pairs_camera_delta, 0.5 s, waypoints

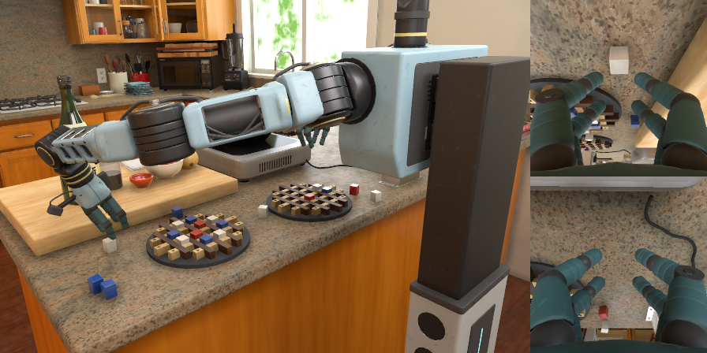R 162 -118 1428, 3 95 32, 74 -23 63, 34, tips 19 -25 131, 19 25 131, -19 25 131, -19 -25 131. L -351 113 969, 29 79 54, -68 -22 69, 33, tips 18 24 131, 19 -24 131, -19 -23 131, -19 24 131. Base. Camera 469, -2 -95 -32

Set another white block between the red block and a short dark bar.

R: position x=-1 y=+0 z=+0 rotation rx=+0.0 ry=-0.5 rz=-0.1 grip=+1 thumb thumb_x=+0 thumb_y=+0 thumb_z=+0 index index_x=+0 index_y=+0 index_z=+0 middle middle_x=+0 middle_y=-1 middle_z=-1 ring ring_x=+0 ring_y=+0 ring_z=+0 | L: position x=+1 y=+21 z=+10 rotation rx=-0.6 ry=-1.1 rz=-0.4 grip=+1 thumb thumb_x=+0 thumb_y=+0 thumb_z=+0 index index_x=+0 index_y=-1 index_z=+0 middle middle_x=+0 middle_y=+0 middle_z=+0 ring ring_x=+0 ring_y=+0 ring_z=+0 | base forward=+0 left=+0 turn_left=+0.0
